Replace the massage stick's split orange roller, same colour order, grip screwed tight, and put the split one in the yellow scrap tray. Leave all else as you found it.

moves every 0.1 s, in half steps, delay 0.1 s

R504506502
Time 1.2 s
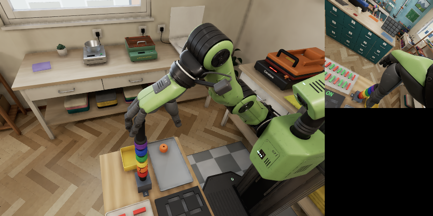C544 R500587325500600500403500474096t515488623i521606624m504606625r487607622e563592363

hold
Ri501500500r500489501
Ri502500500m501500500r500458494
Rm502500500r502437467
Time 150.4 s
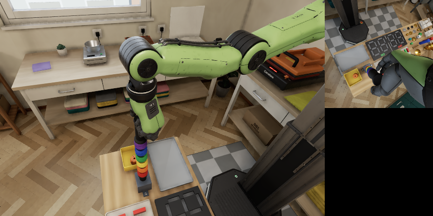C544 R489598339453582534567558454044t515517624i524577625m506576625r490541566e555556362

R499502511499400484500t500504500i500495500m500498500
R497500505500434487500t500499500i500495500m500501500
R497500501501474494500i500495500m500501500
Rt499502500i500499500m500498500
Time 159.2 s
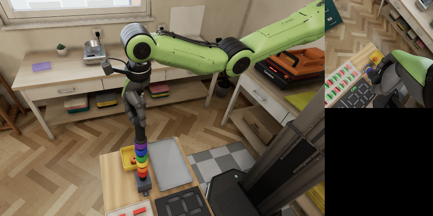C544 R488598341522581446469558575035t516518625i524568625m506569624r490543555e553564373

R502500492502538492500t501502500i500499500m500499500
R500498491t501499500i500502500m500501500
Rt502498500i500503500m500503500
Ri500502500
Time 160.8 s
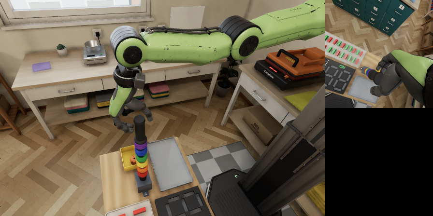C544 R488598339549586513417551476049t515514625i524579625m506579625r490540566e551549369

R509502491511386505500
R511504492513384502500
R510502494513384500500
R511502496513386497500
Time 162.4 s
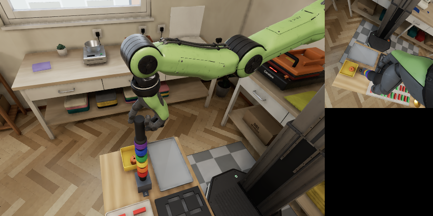C544 R489598339450586497586550510036t515519625i524570625m506571625r490540566e555558364

Rt500509498i499495499m500495498r500500497
Rt500509498m500494498r500500497
Rr500500497
R497500501t500510498r500500497
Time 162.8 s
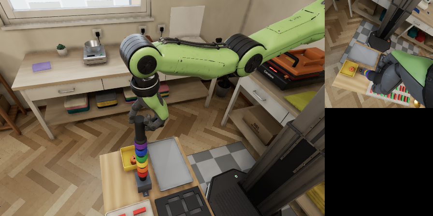C544 R489598339450587497586550511034t515521624i524570625m506571625r490540562e555557364

Rr500501497
Rr500501497
Rr500501497
Rr500501498
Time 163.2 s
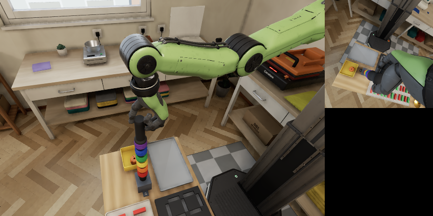C544 R489598339450587497586550510034t515521624i524570625m506571625r490541558e555557364

R499502502499502502500
R498502499499528506500
R500502496500560513500
R499502493500586513500t502512498i500494499m500492498r500501499
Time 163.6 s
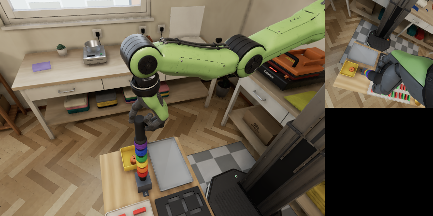C544 R489598339449586501586551504035t514521624i524570625m506572625r490542556e555558364

R495502493501602512500t503514498
R490502493502608510500t503515497
R489502495499610511500
R489500499496610512500i499496499
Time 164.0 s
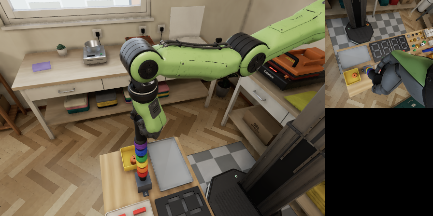C544 R489599338456582538564558449036t514520625i524568625m506571625r490543556e555554362

R488500501492610512500
R487498503490610511500t505517497m500493499
R488498507489608508500
R487498509488608505500
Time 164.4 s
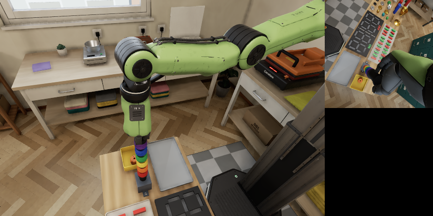C544 R488599338491582556502557418035t512519624i524568625m506571625r490543555e554550363

R488500510488610501500t506515497i499495499m500491497
R490500511488610496500
R492500512489610495500
R494502513490610493500
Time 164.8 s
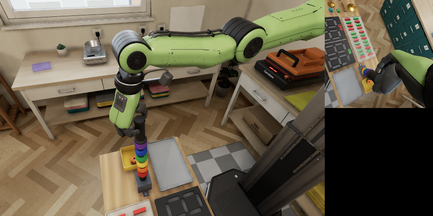C544 R488598339531587539439550438034t514522624i524570625m506571625r490543555e552548366

R496502512494608490500t504512497i499492498
R499502511495608488500
R502504510497610487500
R505502509498610490500
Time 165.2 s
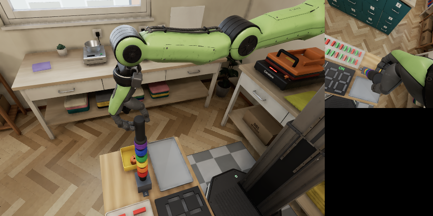C544 R487598340553585498415553498034t516521624i524570625m506571625r490543555e550549370

R507502508497610492500t502515497i499494499m500494499
R509502504499610493500
R510500503500610491500
R509500500501600489500
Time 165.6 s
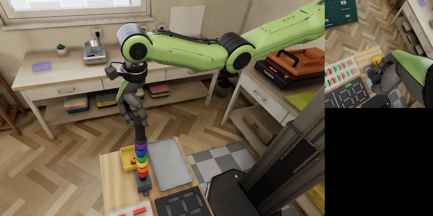C544 R487599341537582457442557558035t517520625i524569625m506570624r490543555e552561373

R506500496504582488500t500514497i499496499m500495499
R503500495503552490500t500506499i500499500m500498500
Rt501500500i500501500m500501500
Rt502499500i500503500m500503500
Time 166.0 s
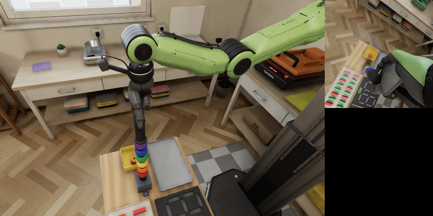C544 R488599341512581443488558581036t515518625i524568625m506569624r490543555e553564372

R500500496500500500500t502499500
R501500494
R501502494500496500500t501498500i500503500m500502500
R498502495498462504500t500497500i500507501m500505501r500498504
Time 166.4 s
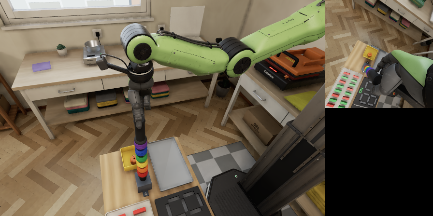C544 R488598341511581443490558581041t517516625i524571625m506572624r490543555e553563372

R496504496496420507500t499498500m500506501r500499505
R491504496497396510500r500499505
R490502493498388508500t499500500m501502500r500499505
R494500490501386507500r500499505
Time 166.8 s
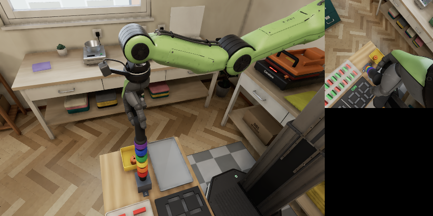C544 R488599340534581453451558565049t516514625i524578626m506578625r490542560e552561372

R496500489502386505500t499501500r500499504
R499502488503388508500
R501500489503388513500
R504502491505388513500
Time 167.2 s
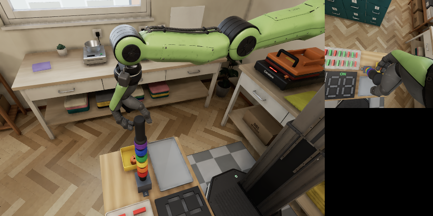C544 R488599339553585499415553497049t515515625i524578626m507578625r490540566e550548369

R505502489508388511500
R507502490510388507500
R509502491511388505500
R511502492513388502500
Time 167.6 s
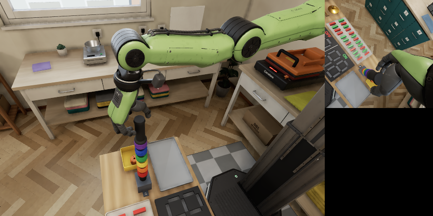C544 R488599339534587537435550442049t515515625i524578626m507578625r490540566e551548367

R511504496514388498500
R510502498513388495500
R509504500512388493500
R510504503509388491500
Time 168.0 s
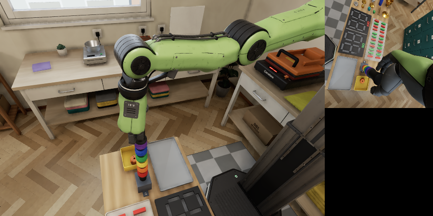C544 R488598339487582556506557418048t515515625i524578626m507578625r490540566e553549363

R509504504508386488500t500503500i500497500m500498500
R508502506505386489500t500506499i500494499m500495500
R505500509502388492500
R504504511500394491500t500505500i500495500m500495500
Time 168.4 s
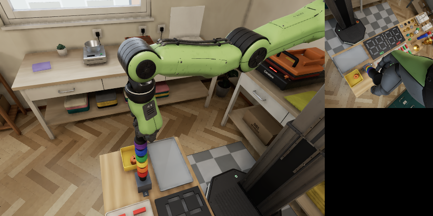C544 R488598339456581538562558448043t515518625i524575625m507576625r490540566e555554362

R499500511498402490500t500499500m500495500
R499500506499434493500i499496500m500501500
R498502504500474496500t499504499i499499499m500499499
Rt500510499i499496499m500497499r500500498
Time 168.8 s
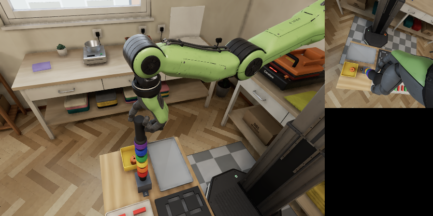C544 R489598339447584503584553499038t516519624i524571626m506572625r490540566e556560364

R497502501500500500500t500509499r500500497
Rt501505499r500500497
R498504499500502500500t501507499i500495499m500495499r500500497
R499504497500530504500t501508499r500500497
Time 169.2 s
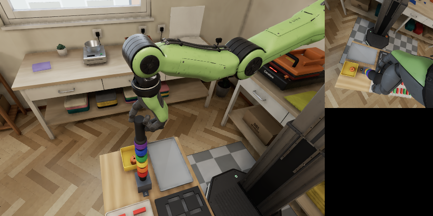C544 R489598339447585502585553501036t515521624i523571625m507572625r490540563e555560364

R498504495500564509500t501510498r500500497
R495504491502592510500t502511498i499495499m499495499r500501497
R493504492503606508500t502513497i499495499m499494498r500501497
R490502493499612511500t502514497
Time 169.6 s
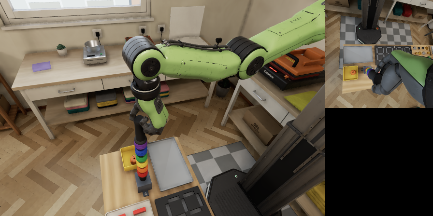C544 R489599339449583525576556467036t515520624i524570625m506572625r490541559e555558363

R489502495496614512500r500501498
R487502498492614512500
R488500501489612513500t503515497m500494499r500501499
R486500502488612510500
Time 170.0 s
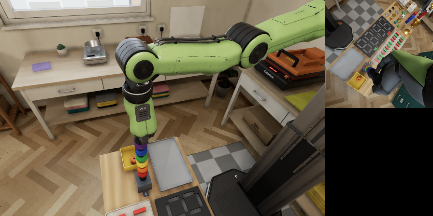C544 R489599339479581555523558422036t513520624i524570625m506573624r490542556e554550362

R484500505488614505500t508514498m500493499
R484500510487614503500
R483502512487614500500
R484502514488614496500m499491498
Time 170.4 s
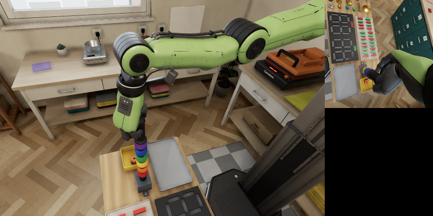C544 R489598338525586544446550432033t515523624i524568625m506573625r490543556e552549366

R488504516491614491500
R493504514492614489500
R496504516495614487500
R499506515497604487500
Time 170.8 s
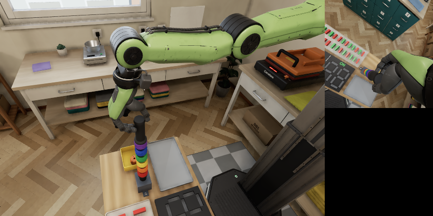C544 R487598339550586509416551482033t514522624i524568625m506572625r490543556e551548369

R502504514497588492500t508511498m500493498
R505504509500558496500t505505500i499499500m500497500
Rt502500500i500499500m500501500
Rt501499500i500501500m500503500
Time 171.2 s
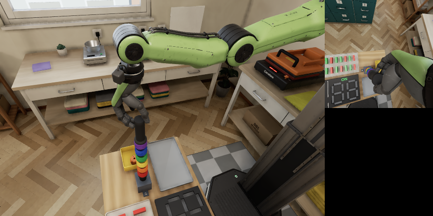C544 R487598340549583473424556534035t511521624i525570625m506572625r490543556e551555371

Rt501498500i500501500m500503500
Rt501499500
R502502501500498500500t501498500i499502500
R499502497501470503500t502495500i499508500m500504500r500499504
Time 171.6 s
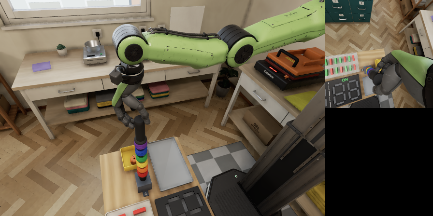C544 R487599340550583474425556534039t511519624i525570625m506574625r490543556e551555371

R499502493503434504500t502496500i499509500r500499505
R500500491502420505500t502497500i499507500m501503500r500499505
R500500491503424508500t502505500i500498500m501498500r500499507
R501500494501450507500t501507500m500495500
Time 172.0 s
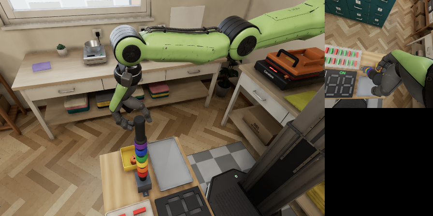C544 R488599340554584495416554503049t514515624i524579625m506578625r490541561e550548370

R501500498500480504500t501506500i500496500r500499503
Rt500504500i500496500m500495500
R498502499500500500500t500504500i500496500m500495500
Ri500496500m500499500
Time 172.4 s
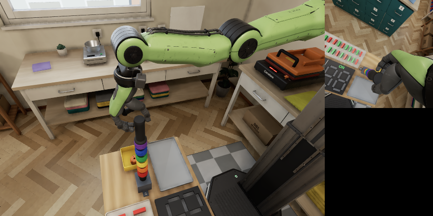C544 R488598340551586507415551485038t515521624i524575625m506573625r490540566e551550369

R501502498t500499500i500496500m500501500
Rt500502499i500501500m500499499
Rt501508499i499498500m500496499r500500499
Rt501510498m500495499r500500497
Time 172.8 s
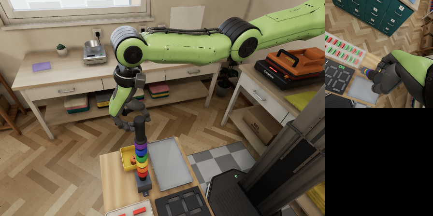C544 R487598339551586507415551485037t515521624i524572625m506572625r490540566e551549369

Rt501510498i500496499
Rt501510498i500496499m500494498r500500497
Rt501510498m500493498r500500497
Rt501511498
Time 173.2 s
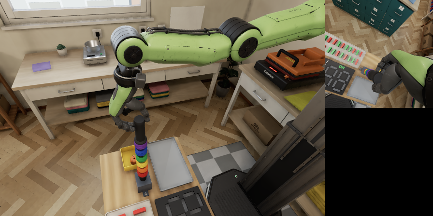C544 R487598339550586507415551485035t515523624i524572625m506572625r490540563e551549369

Rr500500497
hold
Ri499496499r500501497
Rt501512497
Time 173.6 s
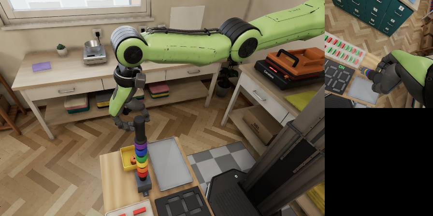C544 R487598339550586507415551485035t515523624i524572625m506572625r490540559e551550369

R501502498m500493498
Rr500501499
Rm500492498
Rt501513497i500495499r500501499
hold
Rt502520495i499492499m500489497r500501500
Rt503532489i498486497m500483494
R501504498501504498500t504537486i498484496m499480493
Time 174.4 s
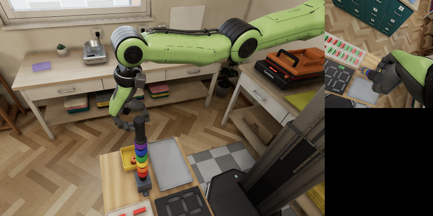C544 R487598339550586507415551485034t515523624i524571625m506572625r490543556e551550369

R503504499499518497500t504538485i498484495m499480492
R502502501500528496500
R501504503499532493500
R501504503499534493500t508537485i498486496m500479492r500500499
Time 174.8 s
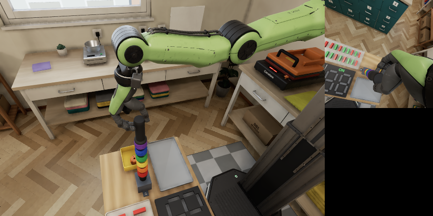C544 R487598339552586499414552496032t511524624i524569624m505572625r490543556e551551370

R502504505499534493500
R503504504501528494500t512538485
R504504502501516494500
Rt515538485
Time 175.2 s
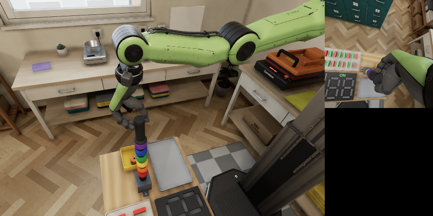C544 R487598339552585487416553513031t507524624i524567624m506572625r490543555e551552370

hold
Rt517538485
R504504502501506494500
R504504502501522494500
R505504503500538491500t517539484
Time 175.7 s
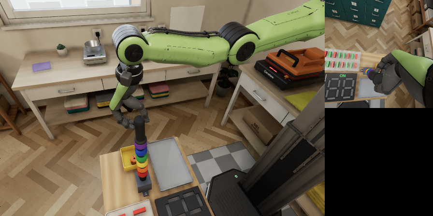C544 R487598339552584486417553515032t509523624i525568624m506572625r490543555e551553371

R505504503500542491500
R505504503500542491500
R505504503502542492500t521539484
R505504503502536492500t523539484i496487496m498478492
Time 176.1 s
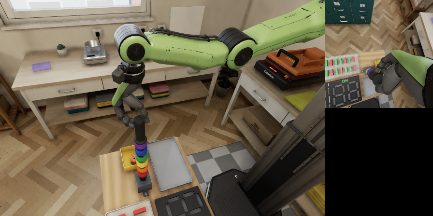C544 R487598340547583472424555536031t505524623i525567624m507573625r490543555e551557372

R506504501502522492500t525539483
hold
hold
Rt520538484i496482495m499488496
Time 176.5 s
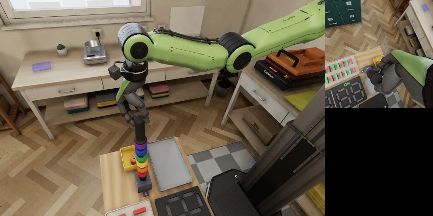C544 R488598341543583464432556547028t510525624i524569624m506566623r490543555e552560373

Rt513524493i497489497m500493498
R495504487t502504500i500498500m500499500
Rt500499500i500501500m501502500
Rt501498499i500503500m501504500
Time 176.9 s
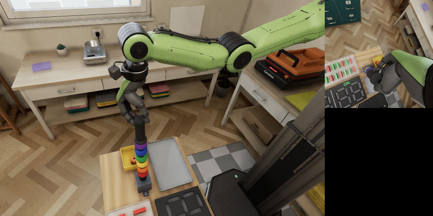C544 R488598341544582464433556548029t509523624i525570624m505564623r490543555e552559373

Rt502498499i500504500m501505500
Rt503493500i500507500m500508501r500499502
Rt506489501i500511501m501515502r500499505
Rt505491501i499507501m501515503r500498507
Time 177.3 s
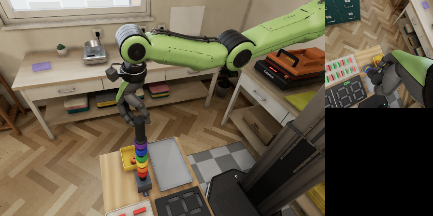C544 R488599341545582464434557548038t510519623i525575625m505570623r490543556e552558372

Rt503497500i499502500m501507501r500498506
Rt501501500i499498500m500499500r500499505
Rm500497500
Rr500500502
